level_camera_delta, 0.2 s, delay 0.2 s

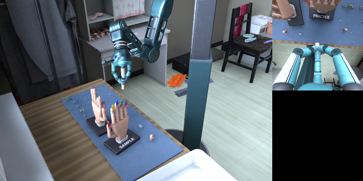R -84 563 984, -2 100 -2, -17 1 98, 3, tips 0 -9 152, 8 5 152, -9 5 152. Base. Camera 783, -2 53 85, 100 4 0

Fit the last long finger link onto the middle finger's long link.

R427480444501479498497t500508496i489494493m511494494 B500500500
